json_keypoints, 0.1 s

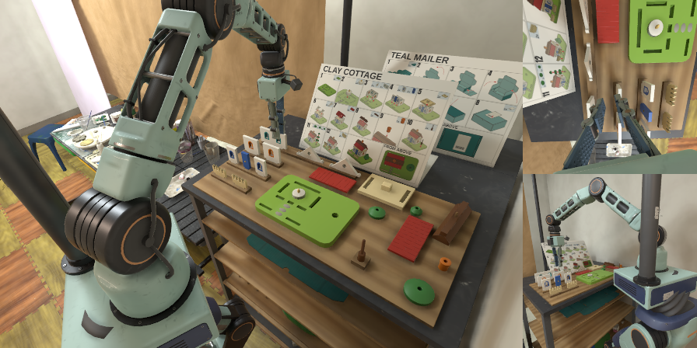R 493 377 131, -1 0 -100, -82 -58 1, 24. Base. Camera 113 -364 598, 30 74 -61, 89 -45 -11
{"arm": {"points": [494.4, 377.5, 251.5, 511.0, 389.8, 131.3, 475.4, 364.7, 131.7]}, "base": [0.0, 0.0, 0.000]}

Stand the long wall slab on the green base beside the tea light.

{"arm": {"points": [506.7, 424.9, 255.5, 525.7, 435.4, 135.5, 487.2, 414.9, 135.5]}, "base": [-0.2, 0.1, 0.000]}
